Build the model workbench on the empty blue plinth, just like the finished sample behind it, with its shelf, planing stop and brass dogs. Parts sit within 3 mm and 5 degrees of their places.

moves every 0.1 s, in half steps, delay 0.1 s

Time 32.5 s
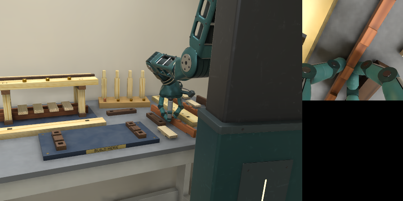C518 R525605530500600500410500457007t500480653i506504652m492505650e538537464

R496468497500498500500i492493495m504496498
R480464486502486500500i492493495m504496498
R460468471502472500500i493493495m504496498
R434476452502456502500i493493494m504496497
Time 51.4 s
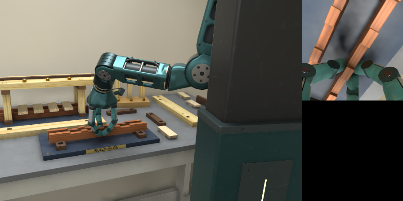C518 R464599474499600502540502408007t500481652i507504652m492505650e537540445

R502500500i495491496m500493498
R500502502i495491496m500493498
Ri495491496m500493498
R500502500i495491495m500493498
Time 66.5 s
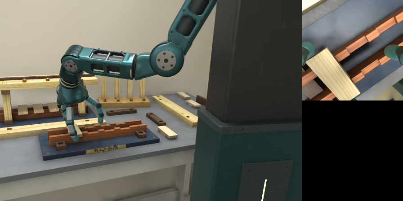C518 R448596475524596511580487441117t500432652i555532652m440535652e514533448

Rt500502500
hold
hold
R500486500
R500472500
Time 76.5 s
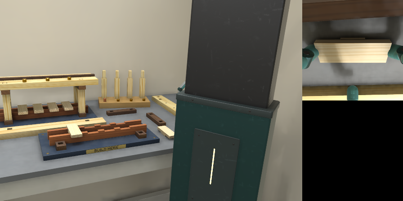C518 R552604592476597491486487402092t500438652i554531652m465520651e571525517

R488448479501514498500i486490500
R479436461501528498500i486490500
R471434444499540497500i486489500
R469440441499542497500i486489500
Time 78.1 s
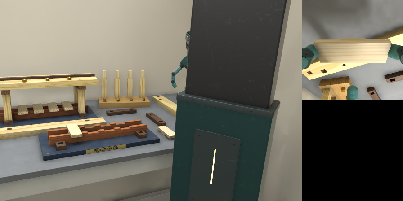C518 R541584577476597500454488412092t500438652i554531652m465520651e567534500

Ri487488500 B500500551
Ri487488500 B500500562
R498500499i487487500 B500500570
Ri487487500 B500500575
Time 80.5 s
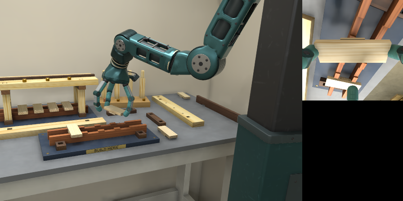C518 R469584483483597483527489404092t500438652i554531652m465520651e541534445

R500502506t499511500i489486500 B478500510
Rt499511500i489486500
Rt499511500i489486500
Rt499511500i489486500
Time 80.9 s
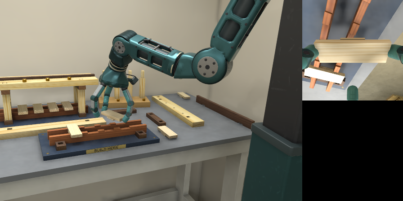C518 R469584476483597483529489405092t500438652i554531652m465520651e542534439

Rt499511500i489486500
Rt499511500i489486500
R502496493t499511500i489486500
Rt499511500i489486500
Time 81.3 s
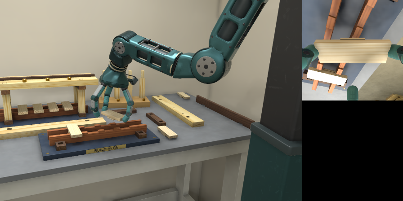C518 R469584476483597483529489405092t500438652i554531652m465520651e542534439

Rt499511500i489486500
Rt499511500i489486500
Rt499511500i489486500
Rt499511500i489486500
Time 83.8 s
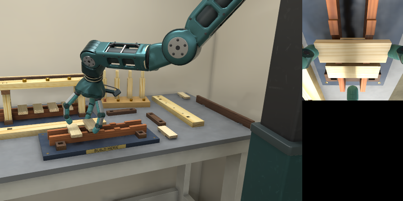C518 R448593476476597490492488401092t500438652i554531652m465520651e522524442

Rt499511500i489486500
R500504500t499511500i489486500
R500504500t499511500i489486500
R500506500t499511500i489486500
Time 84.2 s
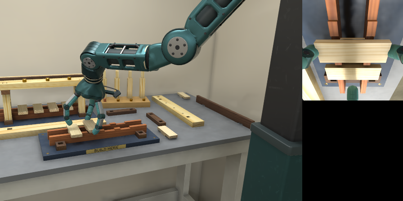C518 R448594476476597490492488401092t500438652i554531652m465520651e522523442

R500506500t499511500i489486500
R500506500t499511500i489486500
R500504500t499511500i489486500
R500504500t499511500i489486500
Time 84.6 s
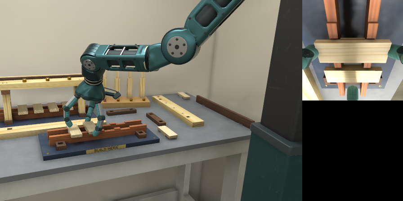C518 R448595476476597490492488401092t500438652i554531652m465520651e522523442

R500504500t499511500i489486500
R500504500t499511500i489486500
R500504500t499511500i489486500
Rt499511500i489486500
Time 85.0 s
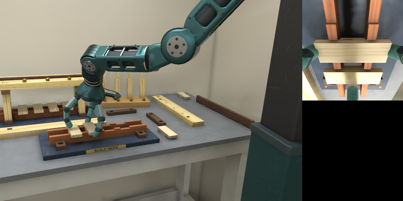C518 R448596476476597490492488401092t500438652i554531652m465520651e521523442

Rt499511500i489486500
Rt499511500i489486500
Rt499511500i489486500
Rt499509500i489490500
Rt500504500i496495500
Rt500499500i501500500
Rt500499500m499501500
Rt500498500i501501500m498501500
Rt500498500i502501500m497502500
Rt500496500i504502500m495503500
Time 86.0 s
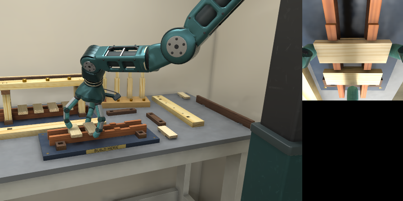C518 R448596475476597490492488401097t500435652i556532652m464521651e521523442

Rt500493500i508504500m486508501
Rt500496500i505503500m482510501
Rt500501501i502501501m484509501
Rt500504500i498499500
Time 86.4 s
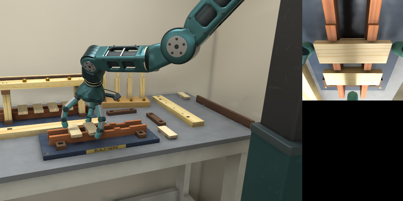C518 R448596475476597490492488401118t500431652i562536652m447530653e521523442

Ri496498500
Rt500502500i496498500m498501500
hold
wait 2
R500484500
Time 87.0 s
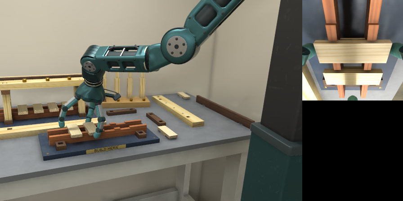C518 R448596475476597490492488401115t500434652i558533652m443533653e521523442

R503468501t500499500m499501500
R516460505
R535464511
R563478519
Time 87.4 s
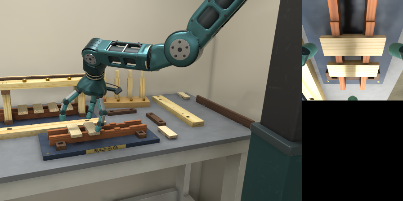C518 R451589477476597490492488401116t500434652i558533652m443533653e526526441

R590494529
R608504534
R614506538
R616506537
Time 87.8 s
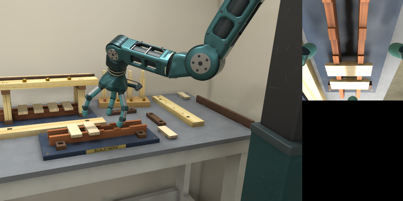C518 R472588483476596490492488401116t500433652i558533652m442533653e542534440

R616506537499498498500
R616506537
R616508537
R609506536
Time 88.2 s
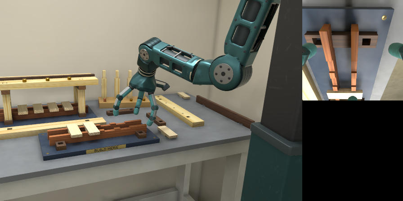C518 R496590491476597489493487401116t500433652i558533652m442533653e558539436

R599506532500500500500
R578514525
R556524517
R530532509
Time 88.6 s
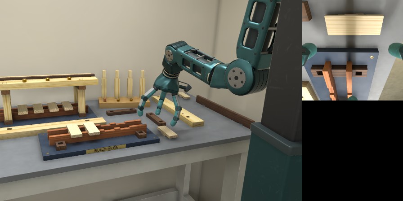C518 R514592496476596489493487401116t500433652i558533652m442533653e565540432

R510532505
R503520501
R500508500
R500500500500500500500
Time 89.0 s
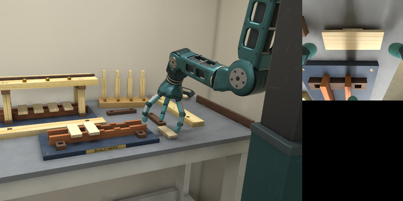C518 R515597497476596489493487401116t500433652i558533652m442533653e565540431

hold
hold
R497516499
R495534497
R497540499
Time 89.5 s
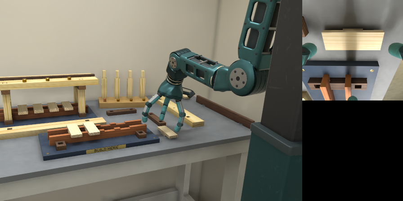C518 R515599497476596489493487401116t500433652i558533652m442533653e565540432

R498534501t500503500i498499500m502499500
R501530497t500509500i493496500m510494501
Rt500512500i490494500m514492502
Ri489494500
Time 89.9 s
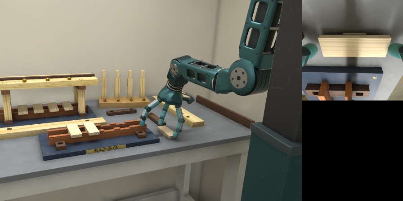C518 R514602497472595489494486401116t500439652i554531652m436537650e565540432

R501520496501498489500t500494500i501500500m516491502
Rm516491502
Rm516491503
Rm517490503
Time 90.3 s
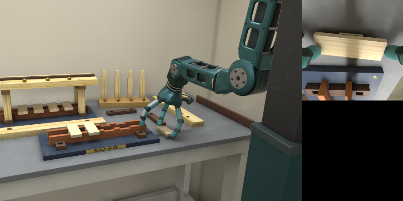C518 R514602497471595488495486401116t500435653i554531652m437536649e565540432

hold
hold
hold
hold
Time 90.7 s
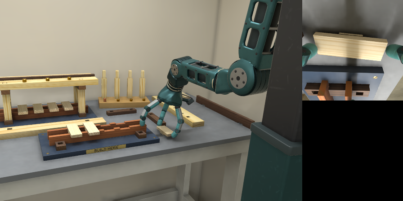C518 R514602497471595488495486401117t500434652i554531652m438536649e565540432

hold
Rt500502500i498499500m508495503
Rt500505500i493496500m513493503
Rt500509500i489493500m518490503
Rt500510500i488493500m521488503
Rt500508500i490495500
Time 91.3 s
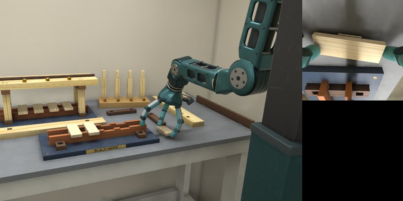C518 R514602497471595488495486401109t500439652i548528652m437536649e565540432

Rm522487503
Rt500509500i491495500
Rm522487503
Rt500510500i490495499
hold
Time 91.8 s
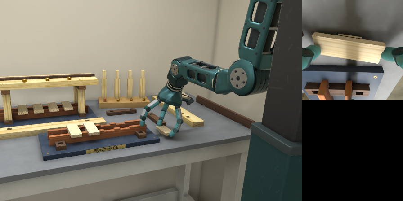C518 R513602497471595488495486401107t500439653i547527652m438536650e565540432

R505516496
R505502496
R503482497
R492450494
R471426489503498495500t500511500i490493500m508495501
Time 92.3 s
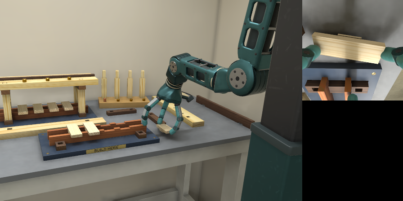C518 R513597496475596488494486401094t500439653i546527652m456525653e565540432

R437422476504496501500t500510500i491494500m505497500
R408438465506496504500
R388462461504494505500
R381482459504494507500
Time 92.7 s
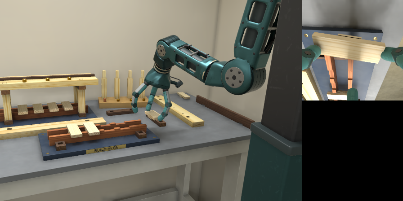C518 R493584489473596491498490401090t500440653i547527653m461523653e559539434

R379492458504494507500
R381496459505494509500
R395498463504494507500
R413500468503494508500
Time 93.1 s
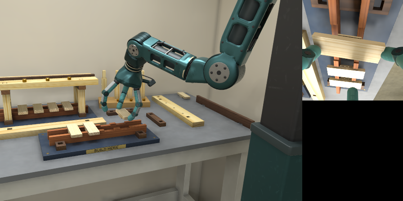C518 R469583481468595493502494400090t500440653i547527653m461523653e547536437

R440510478502496506500
R466524488
R488530496
R497524499
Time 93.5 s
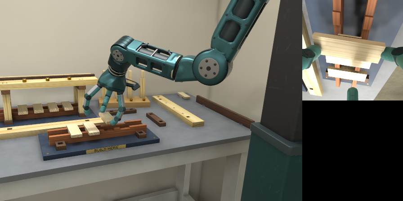C518 R463587479467594493504494400090t500440653i547527653m461523653e542535437

R502514499
hold
hold
hold
R501502502
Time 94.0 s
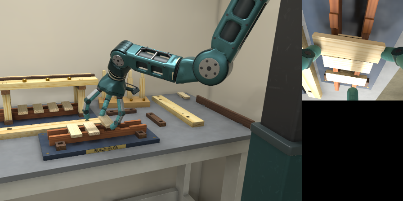C518 R463589479467594493504494400090t500440653i547527653m461523653e543535437

R501508502
R501510502
hold
R500504500
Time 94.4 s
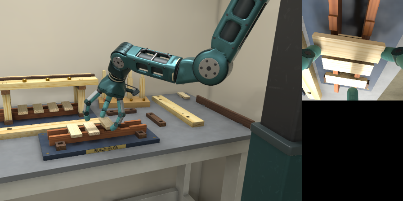C518 R463590479467594493504494400090t500440653i547527653m461523653e543535437

R500504500
R500506500
R500504500
R500504500
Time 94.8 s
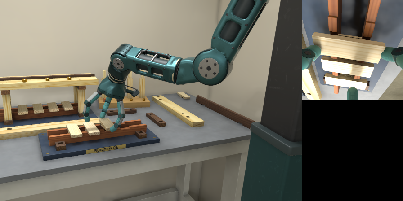C518 R463592479467594493504494400090t500440653i547527653m461523653e543535437

R500506500
R500506500
R500506500
R500504500
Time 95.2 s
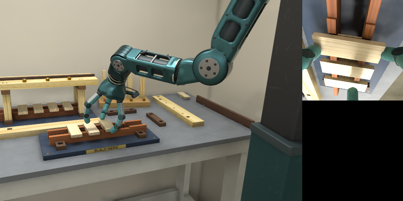C518 R463593479466594493504494400090t500440653i547527653m461523653e543535437

R500504500
R500504500
R500504500
R500504500
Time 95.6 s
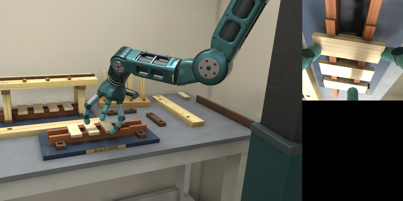C518 R463594479466594493504494400090t500440653i547527653m461523653e542535437

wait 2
Rt500505500i495497500
Rt500501500i500500501
Rt500499500i501500500m499501500
Rt500498500i501501500m498501500
Rt500497500i502501500m497502500
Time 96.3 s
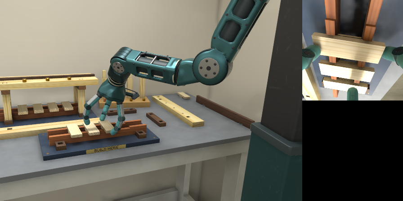C518 R463594479467594493504494400092t500439653i548528653m460523653e542535437

Rt500496500i503501500m497502500
Rt500491500i507504500m489506500
Rt500489500i508504500m485509500
Rt500490499
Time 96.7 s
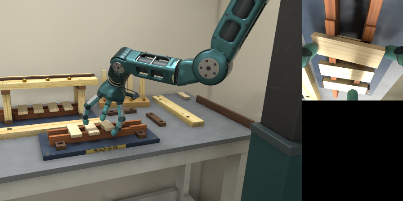C518 R463594479467594493504494400109t500430653i554531653m451528653e542535437

Ri503502499
Rt500503500
Rt500507501
Rt500508501
Rt500505500
